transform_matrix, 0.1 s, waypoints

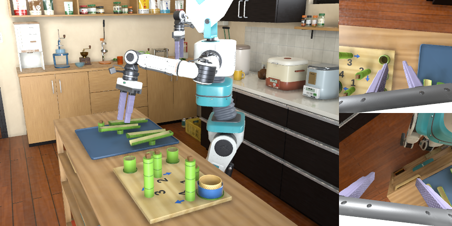R 299 -270 374, 0 0 -100, 0 100 0, 128. L 364 596 225, 14 19 -97, 79 -61 -1, 46. Base. Camera -137 1858 656, 22 -93 -29, -97 -23 -1
right matrix: -1.000 0.000 0.000 0.299 0.000 1.000 0.000 -0.270 0.000 0.000 -1.000 0.374; gripper: 0.128
left matrix: 0.595 0.791 0.143 0.364 0.767 -0.612 0.195 0.596 0.241 -0.007 -0.970 0.225; gripper: 0.046
base: 0.000 0.000 0.000

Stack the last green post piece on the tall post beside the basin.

right matrix: -1.000 0.000 0.000 0.299 0.000 1.000 0.000 -0.271 0.000 0.000 -1.000 0.374
left matrix: 0.639 0.751 0.164 0.409 0.726 -0.660 0.194 0.536 0.254 -0.006 -0.967 0.217
